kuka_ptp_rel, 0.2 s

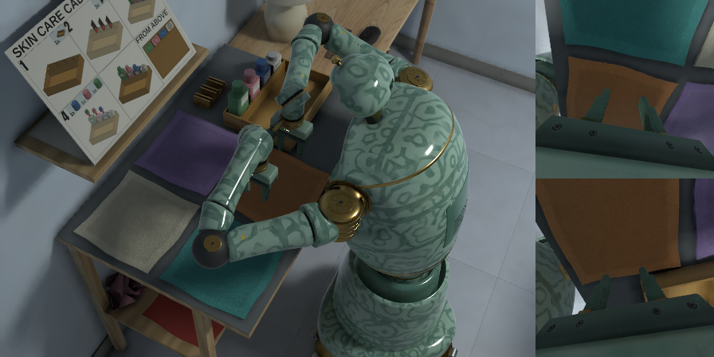R joints 123 12 -87 119 -111 108 -14, 389 8 80, -1 0 -100, 100 -5 -1, 50. L joints 110 51 -72 138 148 -127 40, 403 188 83, 0 0 -100, 100 -5 0, 50. Torso joints 124. Base. Camera -99 1081 1481, 28 -54 -79, -88 -47 1

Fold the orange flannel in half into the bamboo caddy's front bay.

R: PTP_REL {A1 -2.01, A2 0.01, A3 -2.06, A4 0.87, A5 -2.09, A6 -1.82, A7 1.43}
L: PTP_REL {A1 -3.80, A2 0.26, A3 -0.48, A4 0.86, A5 -4.74, A6 1.04, A7 -0.87}
